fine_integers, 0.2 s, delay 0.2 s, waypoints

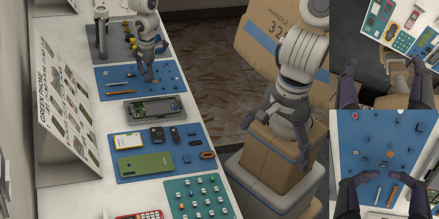R 122 -525 21, 0 0 -100, 32 95 0, 17, tips 0 -17 130, 0 17 130. L 386 136 416, 0 0 -100, 0 -100 0, 126, tips 0 75 146, 0 -74 147. Base. Camera 1002 404 1096, -53 -49 -69, -72 69 6
12184,-52534,2061,5158,30977,60,1725,0,-1722,12983,0,1663,13047,38597,13614,41636,-31397,7,33,12610,0,7456,14602,0,-7401,14657,0,0,0

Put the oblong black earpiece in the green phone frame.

11973,-52588,1460,6779,30673,68,1727,0,-1735,12987,0,1616,13042,38577,13640,41649,-31407,16,19,12610,0,7456,14602,0,-7401,14657,9,10,3
